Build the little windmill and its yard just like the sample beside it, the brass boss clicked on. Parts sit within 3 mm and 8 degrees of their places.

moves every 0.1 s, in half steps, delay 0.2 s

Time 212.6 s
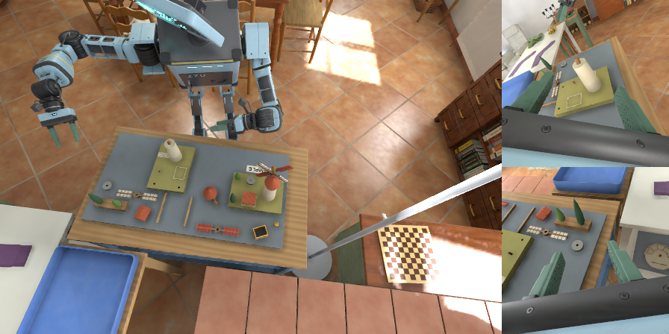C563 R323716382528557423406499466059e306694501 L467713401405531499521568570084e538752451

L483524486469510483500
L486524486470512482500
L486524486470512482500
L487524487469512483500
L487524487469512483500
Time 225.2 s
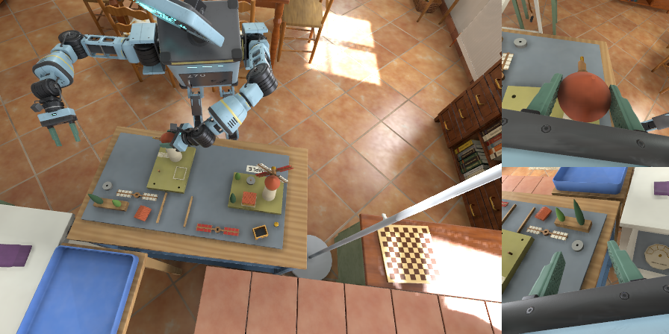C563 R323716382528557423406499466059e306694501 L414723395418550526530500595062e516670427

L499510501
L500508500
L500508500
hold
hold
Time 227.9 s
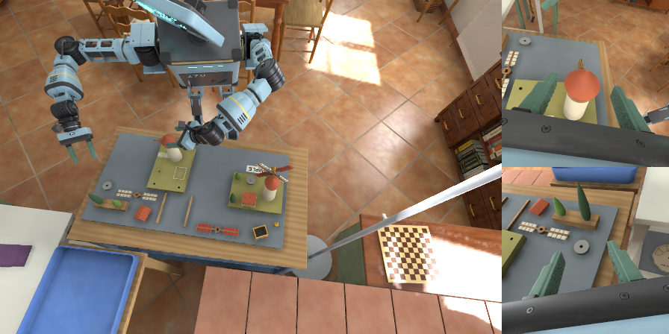C563 R335739370529557423406499465059e306695485 L426713391417550526530500595074e524663430

R526558467 L504492499
R519548471
R514538477
R507522487
hold
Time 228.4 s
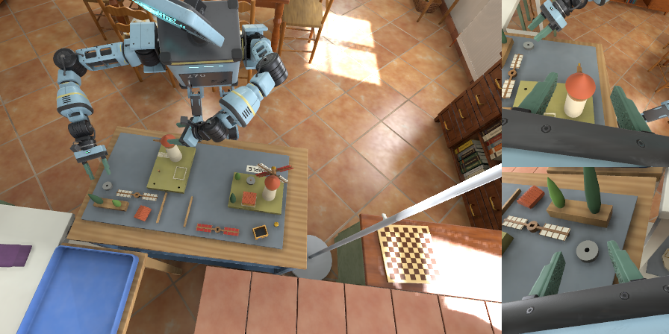C563 R343755360529557423407500464059e308698472 L428708391418550526530500595074e525661431

hold
hold
hold
R503512491
R507522482501498499500
R510528479
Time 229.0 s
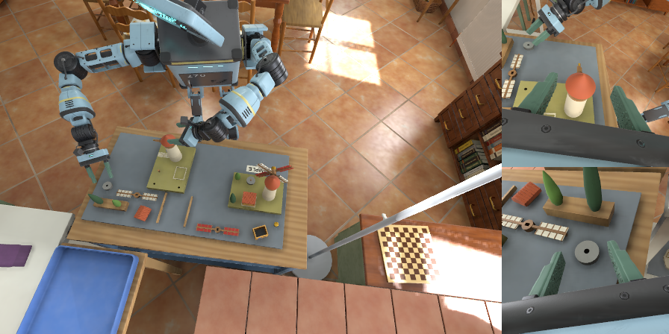C563 R343757359529557423407500464059e308699471 L428708391418550526530500595074e525661430

R507526482
R505522486
R504516490
R503508494
hold
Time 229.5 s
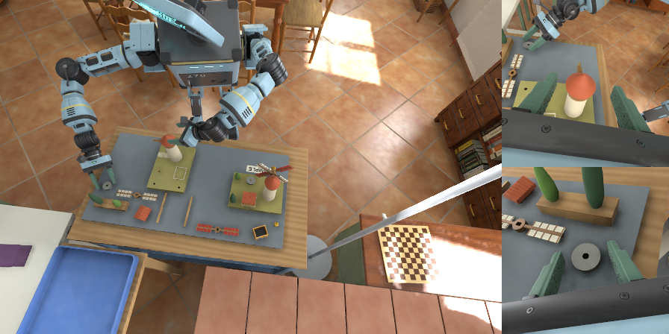C563 R345764354530558424407501463059e311702464 L428708391418550526530500595074e525661430

hold
R500500500
R500500500500500500460
R500500500500500500460
R500500500500500500460
R500500500500500500461
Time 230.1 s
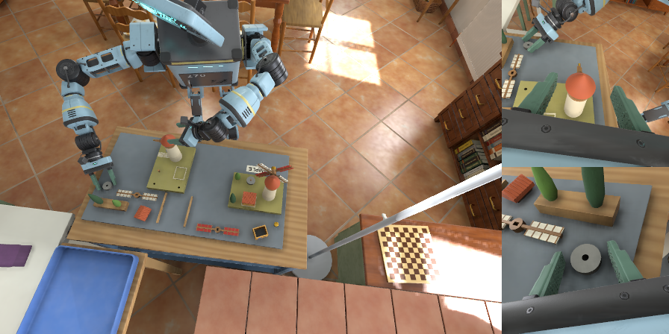C563 R345765353530558424407501463045e311702464 L428708391418550526530500595074e525661430

R500498500
R504482501500498500500
R514464505500496500500
R540462516500488500500
R568470527500480500500e496486507
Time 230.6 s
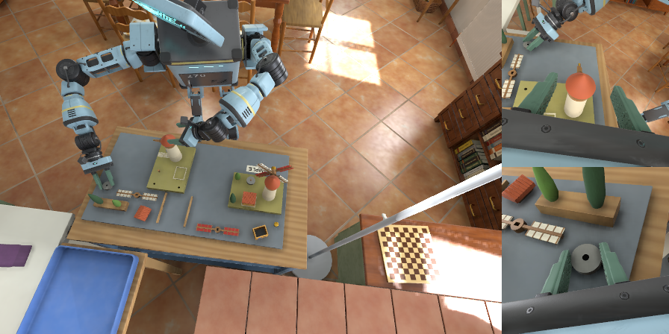C563 R346762354531558424407501462038e310701465 L428708391418550526530500595074e525661430

R590476534500472500500
R601482540500464500500
R605488544500462500500
R601488542499464499500
R591488538500468497500
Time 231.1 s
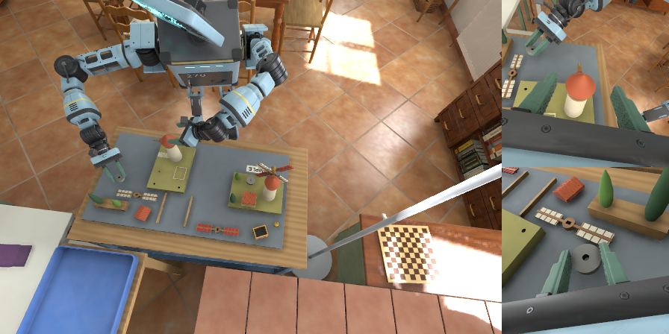C563 R367755362548558434419500441038e310699465 L428708391418550526530500595074e525661430

R580490533501474499500
R567490526500480500500
R550494521500486500500
R527496512
hold
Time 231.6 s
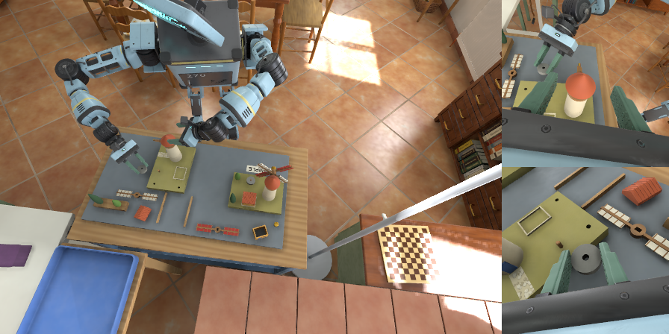C563 R390752372563557448437500423038e312701461 L428708391418550526530500595074e525661430

R500500500
hold
R504500499
R520502497e505496486
R537504497499500501500e512496473
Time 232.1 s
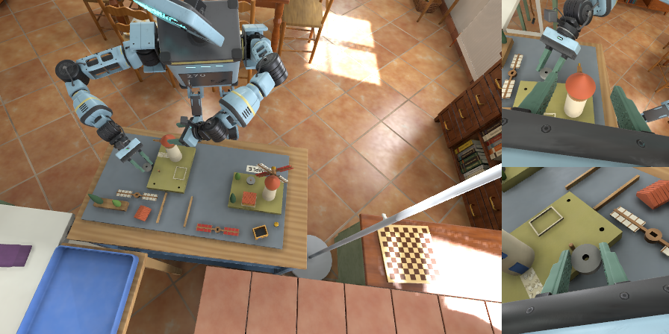C563 R392752372564557449438500422038e312701461 L428708391418550526530500595074e525661430

R544504495e514502472
R541506495e515502470
R531510497499500499500
R521512498
R508512500
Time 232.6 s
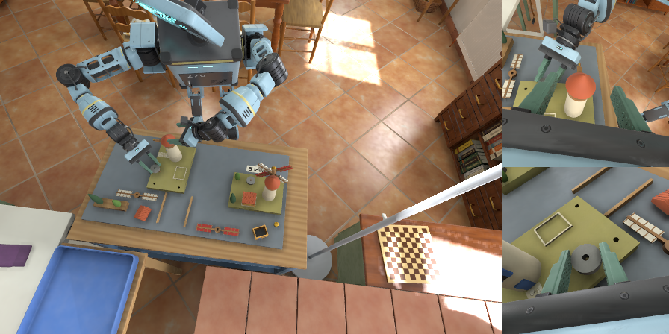C563 R403754371564557448438499422038e316701453 L428708391418550526530500595074e525662430

R503510500
R500510500
R500510500
hold
hold
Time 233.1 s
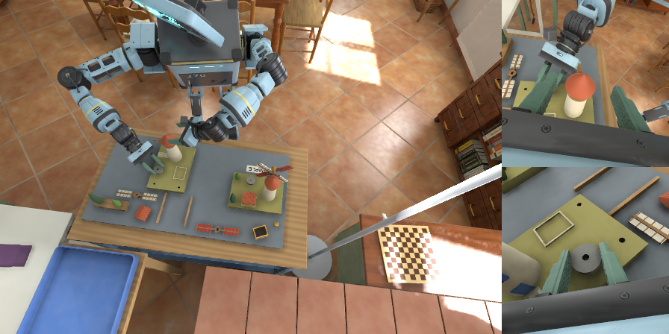C563 R403756371564557448438499422038e316702452 L428708391418550526530500595074e525662431

hold
R500508500
R500516500
R499516499
R499510499
hold
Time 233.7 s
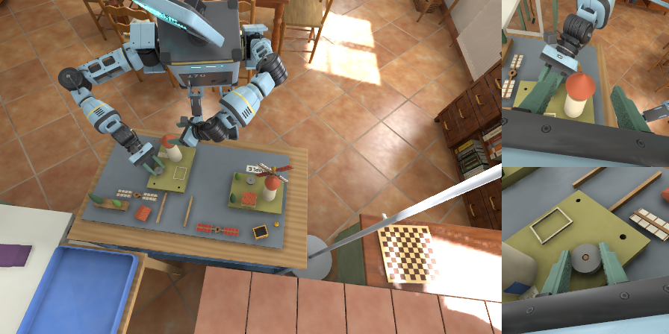C563 R403759371564557448438499422038e317703452 L428708391418550526530500595074e525662430

R500506500
hold
hold
R500506500500500503512
hold
hold
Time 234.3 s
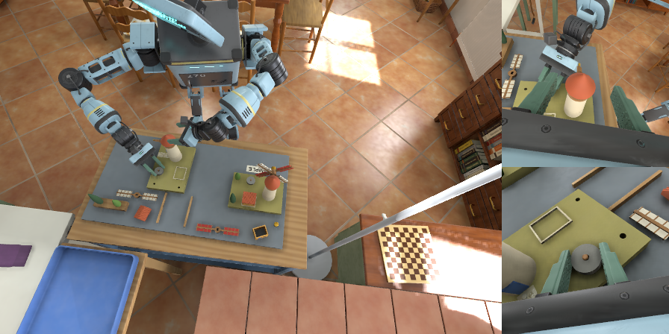C563 R403759371564557448438499422044e317703452 L428708391418550526530500595074e525662430

hold
R496502501
R486482509
R472462515500502500500
R448452502500510500500
R426456484500520500500
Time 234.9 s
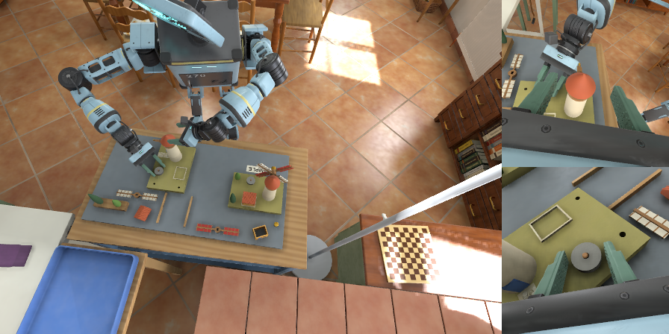C563 R400755373564557448437499422050e314701456 L428708391418550526530500595074e525662430

R416470469500530500500
R412482456500536500500
R414488453501536499500
R416490455501536499500
R417492456501538501500
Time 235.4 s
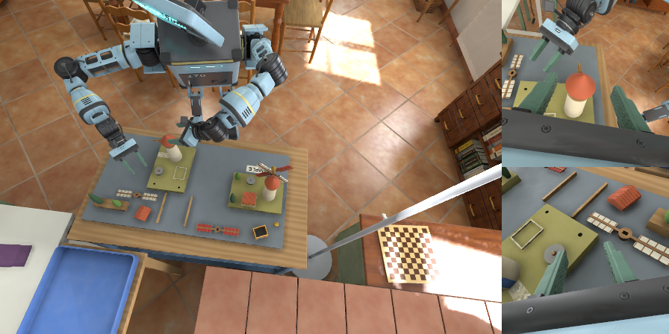C563 R378747364547557433418500442050e310699464 L428708391418550526530500595074e525662430

R422490457500536500500e500490497
R419490454500536500500e503494494
R417490453500536500500e504502490
R422498454501532501500e505502486
R431500453499526501500
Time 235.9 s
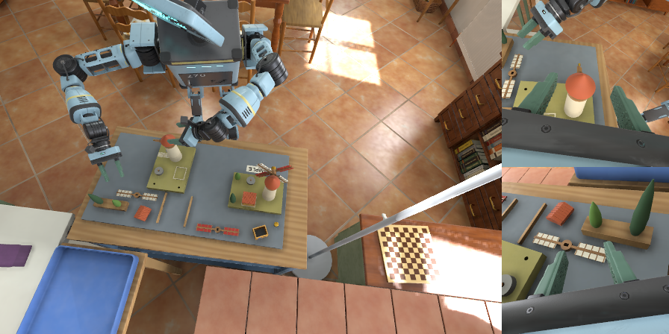C563 R357745353524557422404500470050e311698464 L428708391418550526530500595074e525661430

R453512457499518501500
R477518464500512500500
R490512479
hold
R500500500
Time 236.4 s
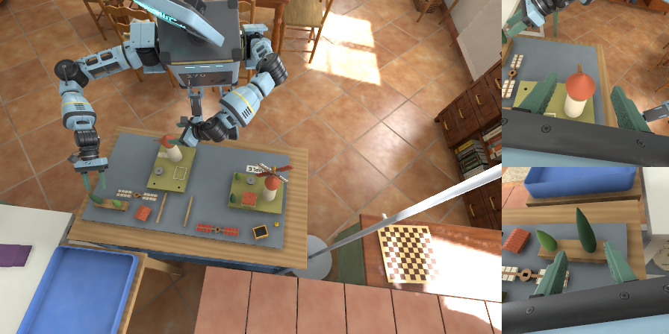C563 R344747342509557419401501489050e313699458 L428708391418550526530500595074e525661430

hold
hold
R500500500
R500508492500500500495
R502522475
R505532463500500503500
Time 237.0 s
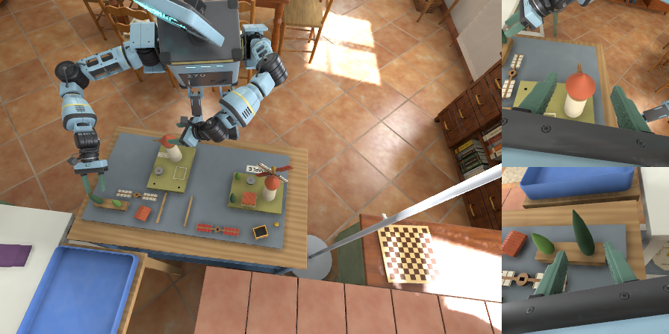C563 R344748341509557419401500489050e314700457 L428708391418550526530500595074e525661430

R505536460
R504530467
R502522475
R501516484
R501508493
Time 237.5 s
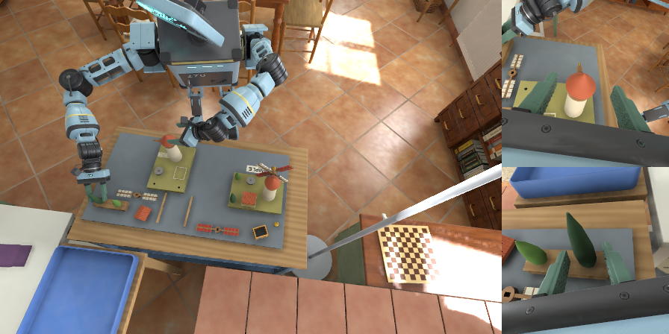C563 R345756332509557419401499489045e319704448 L428708391418550526530500595074e525661430

hold
R500498500
hold
R500500500500500500460
R500500500500500500460
R500500500500500500460
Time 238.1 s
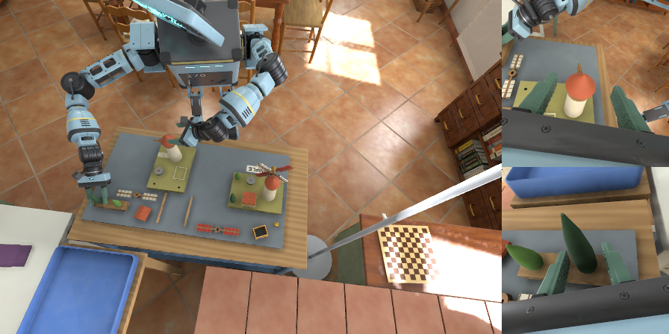C563 R345757331508557419401499489045e320704447 L428708391418550526530500595074e525661430

hold
hold
hold
R500488500e499488499
R500468500
R509446503500494500500
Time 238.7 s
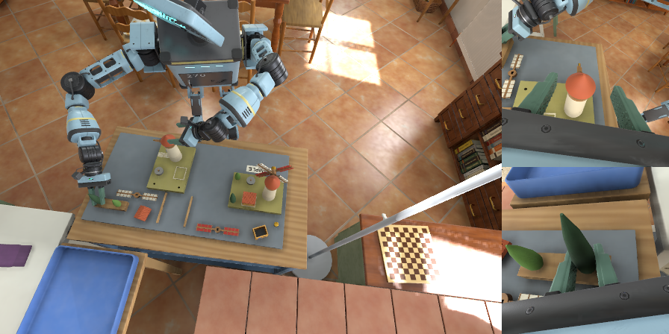C563 R345756331509557419401499489024e320703447 L428708391418550526530500595074e525662430

R526432508500482500500
R544434515500472500500
R563446519501464499500
R571464522501462499500
R574478524500462500500
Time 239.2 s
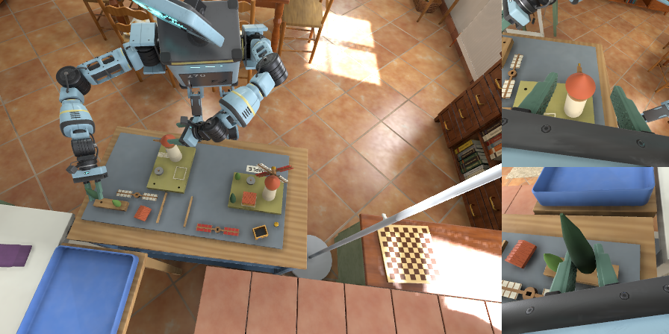C563 R352742333521557421403499474024e318697450 L428708391418550526530500595074e525662430

R571488524500462500500
R571492524500460500500
R568496524500460500500e508506489
R567498526501462499500e511502483
R567498526500462497500
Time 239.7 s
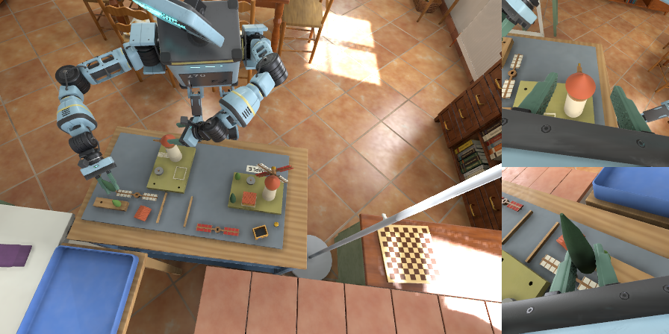C563 R372737340548558434419499441024e319698448 L428708391418550526530500595074e525661430

R564502526500462500500
R564506526500462500500
R567510526500460500500
R567514526500462500500
R567520529500462500500
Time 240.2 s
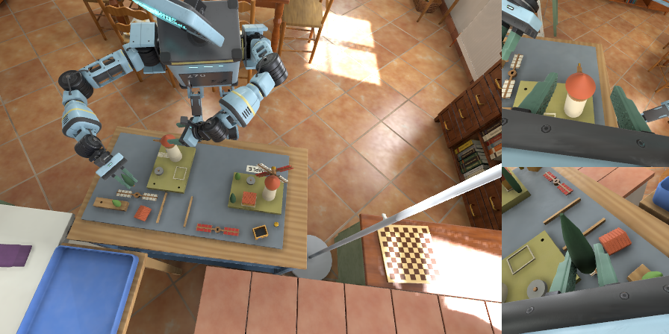C563 R392738348570558458449500414024e323701442 L428708391418550526530500595074e525661430

R568528530500462500500
R564536529501466499500
R555538523501472499500
R546536519500478500500
R530526512500486500500
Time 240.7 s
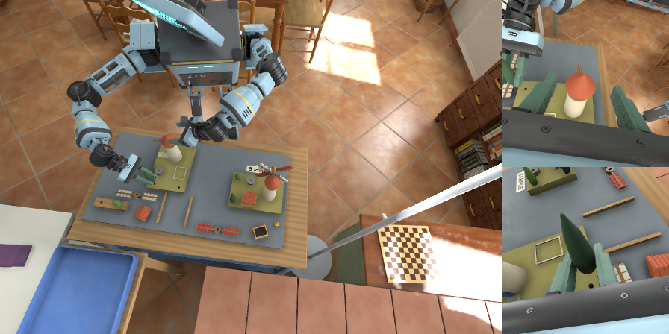C563 R409745355580557482478500403024e332708434 L428708391418550526530500595074e525661430

R511512505
R501502501
hold
hold
R517500494499500501500
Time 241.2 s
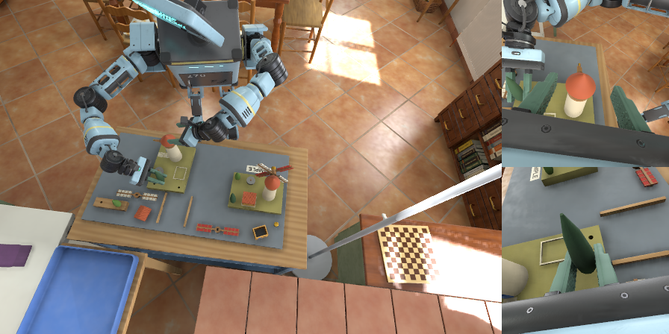C563 R414749357581557489486500401024e334710432 L428708391418550526530500595074e525661430

R537502488e522494480
R549504487499500501500
R552504487
R548504488499500501500
R541504490
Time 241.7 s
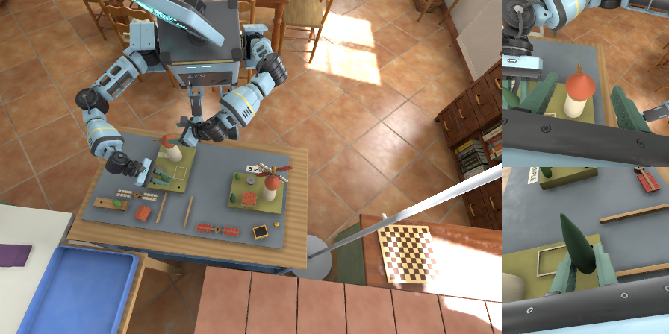C563 R422750355581558489486499401024e340709427 L428708391418550526530500595074e525661430

R528508491
R517512494
R507512498
R503508500
R500508500
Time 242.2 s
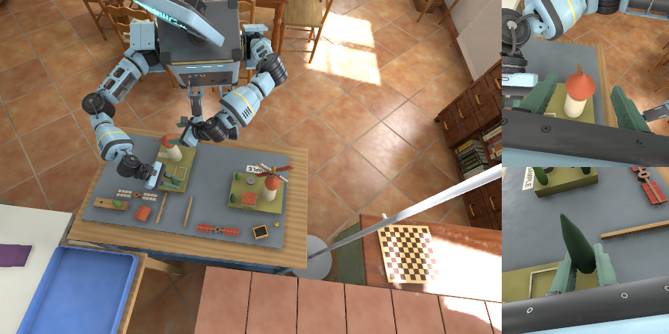C563 R430752352581558488486499401024e345711424 L428708391418550526530500595074e525661430

R500508500
hold
hold
hold
R500510500
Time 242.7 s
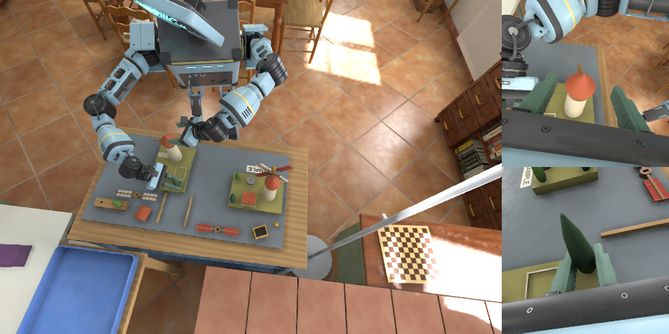C563 R431754352581558488486499401024e346712424 L428708391418550526530500595074e525661430

R500518500
R500518500
R500512500
hold
hold
R500500500500500503522
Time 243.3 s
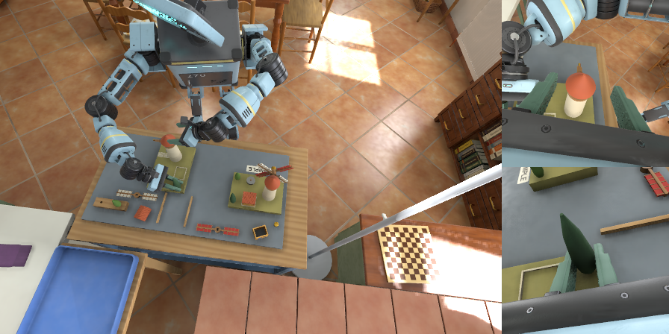C563 R431757352581558488486499401024e346713424 L428708391418550526530500595074e525661430

hold
R500500500500500500500
hold
R497498500
R482482502
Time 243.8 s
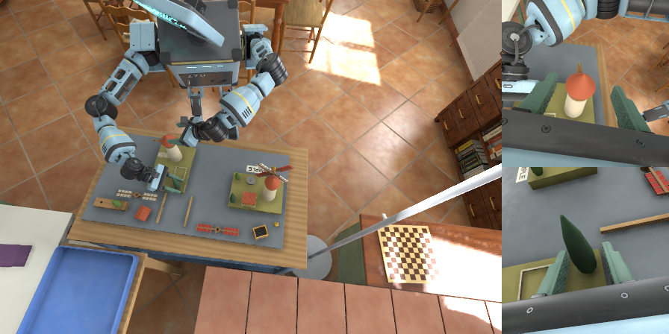C563 R431757352580558488486499401046e346713424 L428708391418550526530500595074e525661430

R463468503
R442466502500504500500
R426474501501508499500
R412484496501514499500
R404496493500516500500e452488537
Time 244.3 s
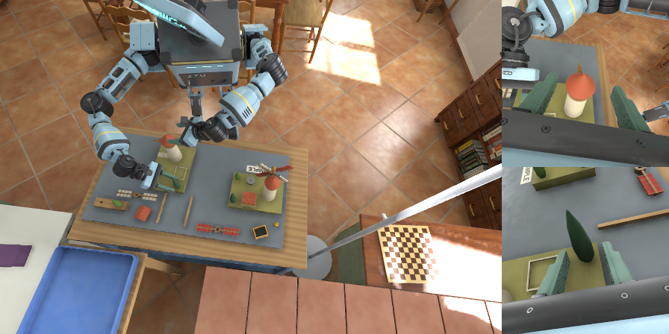C563 R421751353580558486484499401046e338710429 L428708391418550526530500595074e525661430

R401502490500518500500e458490535
R399504489501520499500e461494537
R404506490500518497500
R408506489500516500500
R419510488500514500500
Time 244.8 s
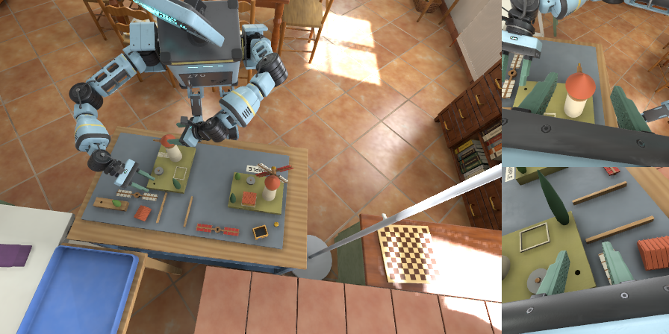C563 R394751350577558473468500405046e327708439 L428708391418550526530500595074e525662430

R432514490501512499500
R459524488500508500500
R484528487500504500500
R498520493500502500500
R500508497
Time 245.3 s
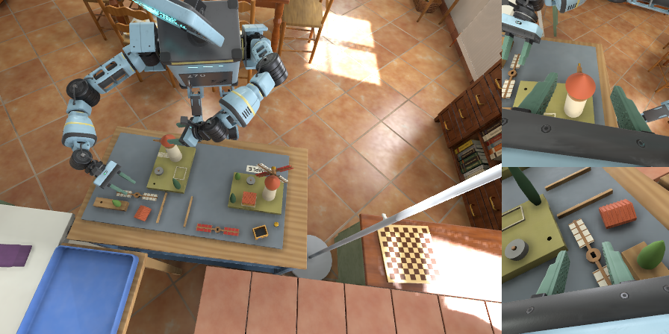C563 R376755347574557465458500409046e325710442 L428708391418550526530500595074e525661431

hold
hold
R507512496
R517524491500498500500
R521528490
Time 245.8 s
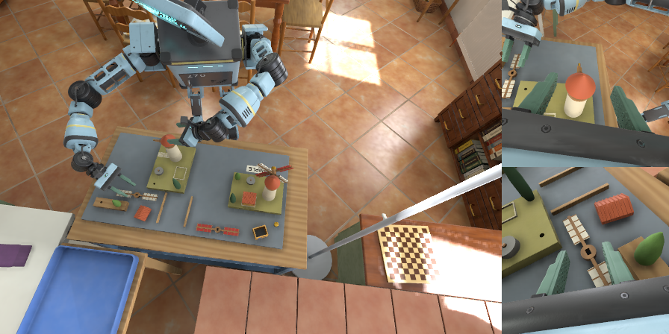C563 R376757347574557465457500410046e326711441 L428708391418550526530500595074e525661430

R518526490499498501500
R514522491
R511518494
hold
R503502500
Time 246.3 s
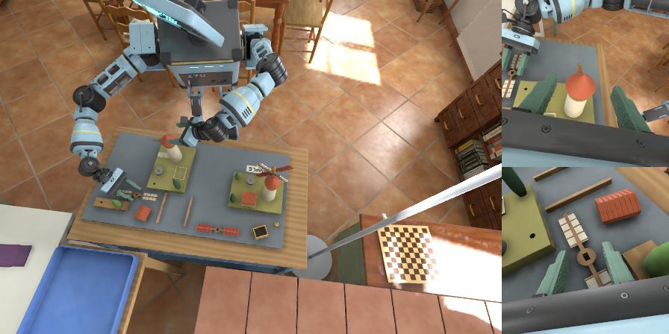C563 R381764344574557466459499409046e330715437 L428708391418550526530500595074e525661430

R500500500
hold
R500500500500500500460
R500500500500500500460
R500500500500500500460
hold
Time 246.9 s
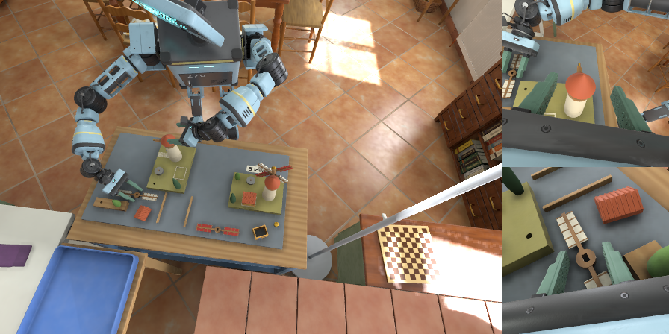C563 R382765344574557466459499409034e330715437 L428708391418550526530500595074e525661430

R500496500
R500480503500502497500
R502462510501504493500
R505454530505506483500
R509454548508510474500e457484547
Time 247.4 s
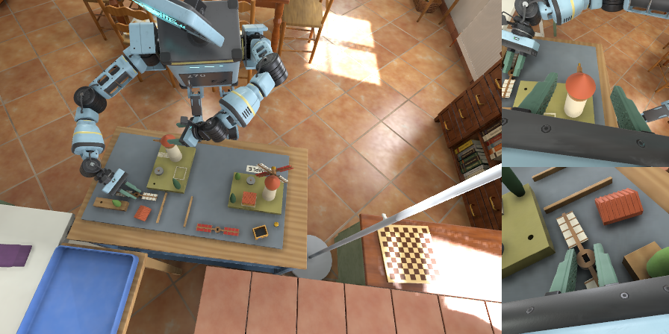C563 R382760345575556465457501410024e328714439 L428708391418550526530500595074e525661430

R511460558508512469500
R511466558508512466500
R509470554509512467500
R509472548509512467500
R508474547508512466500
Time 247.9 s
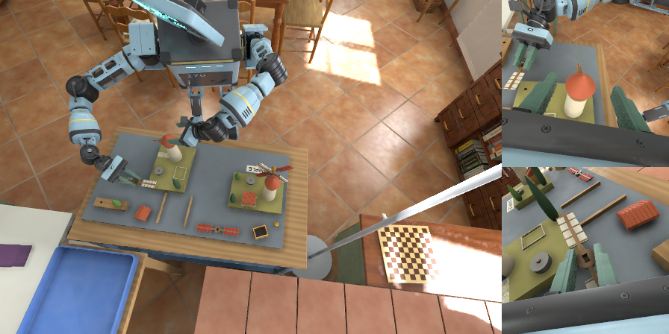C563 R384751358583538460451519415024e317711454 L428708391418550526530500595074e525661430

R508474547507512467500
R508474544508512469500
R508476544509512467500
R506476542508512466500
R506476542508512466500
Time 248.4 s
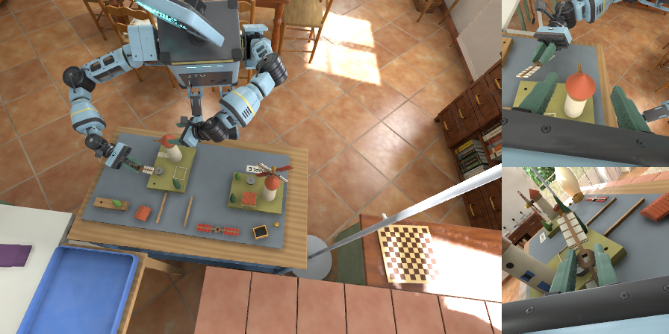C563 R386743371586516452450541423024e311710466 L428708391418550526530500595074e525661430

R505476541509514467500
R505476541509514467500
R505476541508512466500
R502476541508512466500
R502476541508514466500
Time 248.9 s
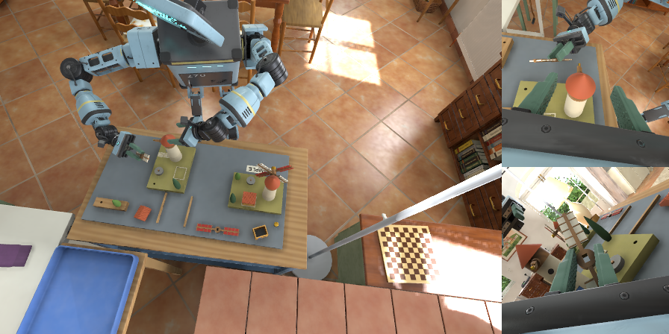C563 R388737383581493442458561433024e308706475 L428708391418550526530500595074e525661430

R503476542508514469500
R503476545508512469500
R502474547508512466500
R505474549508514466500
R509476551508514469500
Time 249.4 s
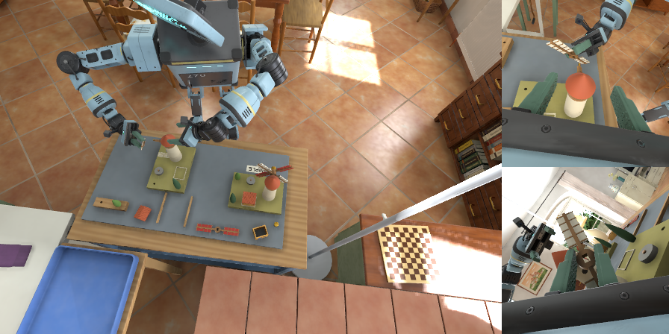C563 R389730395568475432472578443024e307700479 L428708391418550526530500595074e525661430

R518480551508512469500
R529484548508510472500
R537494531505508477500
R538504515504506484500
R524504504
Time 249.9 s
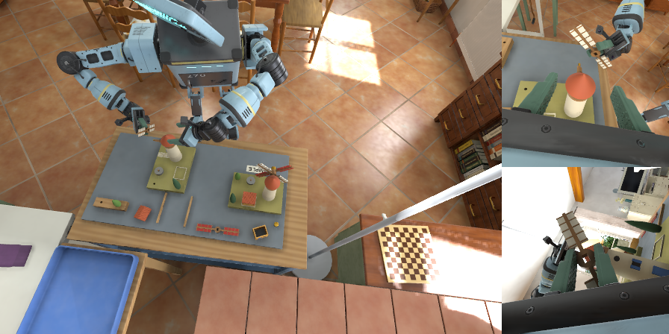C563 R395725409549463421491588453024e307706479 L428708391418550526530500595074e525661430

R508502500500500497500
hold
hold
R495502476
R492504453e505508486
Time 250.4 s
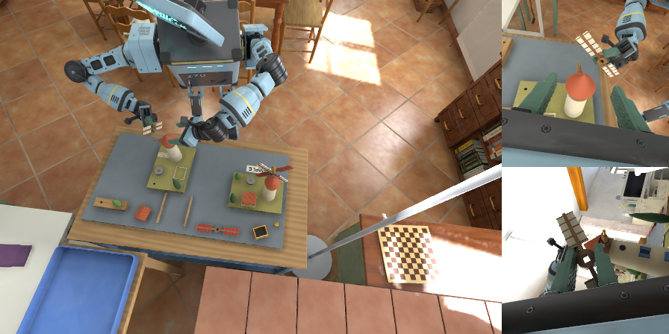C563 R398726409547461420494588454024e308712479 L428708391418550526530500595074e525661430

R494506444
R495508445
R499506458
R507502473
R511502486
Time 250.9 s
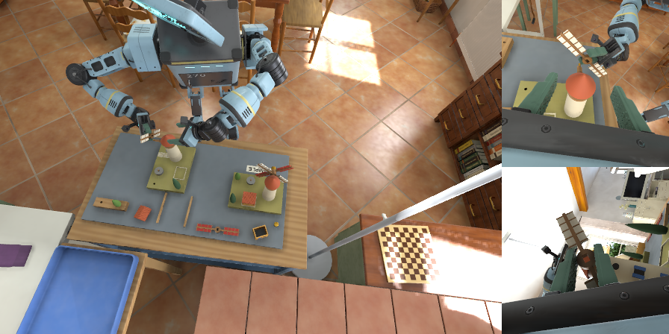C563 R396727397547461421494588453024e310716475 L428708391418550526530500595074e525661430

R513502496
R513500498
R514498500
R516500498
R513500498
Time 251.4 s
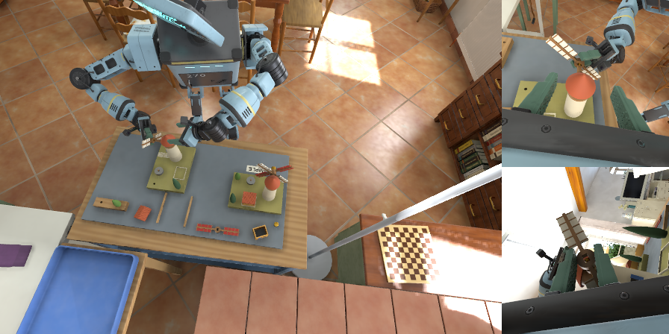C563 R399727394547461421494588453024e312720474 L428708391418550526530500595074e525661430

R507500498
hold
hold
hold
R510500498
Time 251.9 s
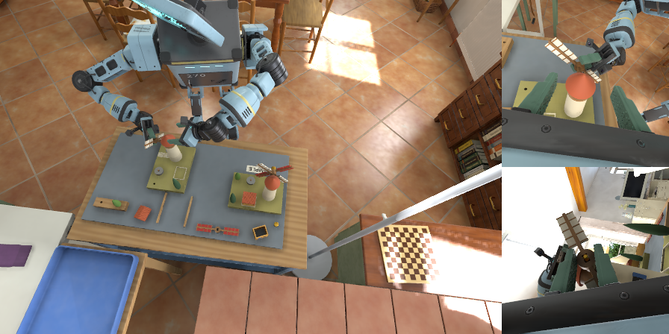C563 R402727393547461421494588453024e313722473 L428708391418550526530500595074e525661430

R521498498
R521498498
R516500498
hold
hold
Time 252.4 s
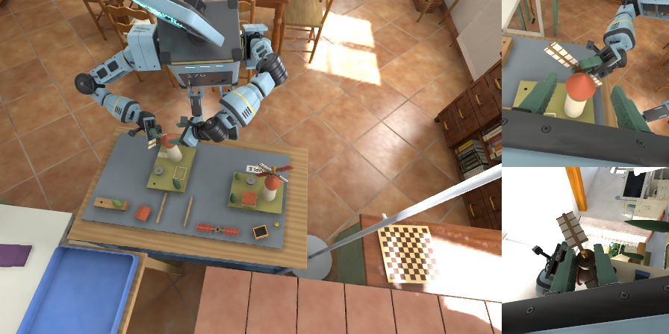C563 R406727393547461420494588454024e315726472 L428708391418550526530500595074e525661430

hold
R501500499499500499522
hold
R500500500
hold
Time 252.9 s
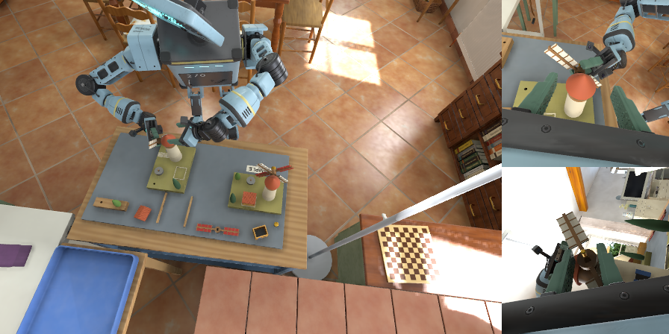C563 R406727393546461421494588453045e315727472 L428708391418550526530500595074e525661430

R497502503
R479508513500498503500
R458514518500498508500
R449516492497496520500
R449516461495492528500
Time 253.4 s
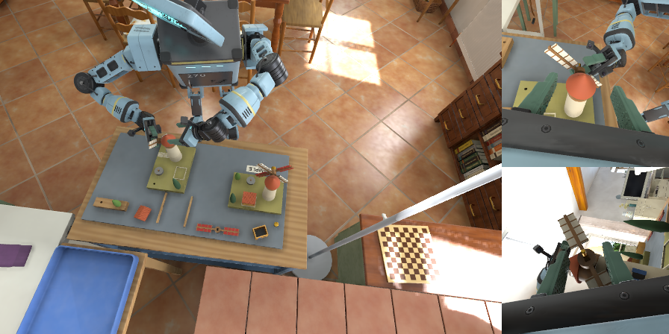C563 R401729395548462421492588453046e312721474 L428708391418550526530500595074e525661430

R455514448495490534500
R461512448496490535500
R465510452496490535500
R468510455495490537500
R470512457495492537500
